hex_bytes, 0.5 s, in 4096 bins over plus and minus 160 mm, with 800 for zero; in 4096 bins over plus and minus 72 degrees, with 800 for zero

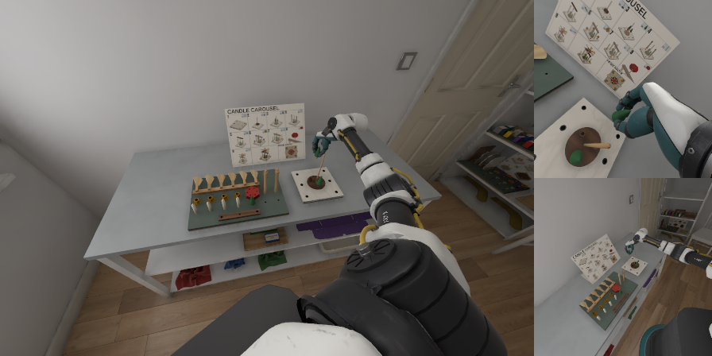R 248 526 676, -8 100 -4, -39 0 92, 16, tips 15 31 125, 24 62 126, 6 63 126, -10 43 56, -22 42 51. Base. Head -36 45. Camera 683, 1 72 69, 100 -1 0

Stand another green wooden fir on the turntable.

792557AFF8068097C4FC57FF7C680E7FB80D80080181B80D800800800800800800800800800800800
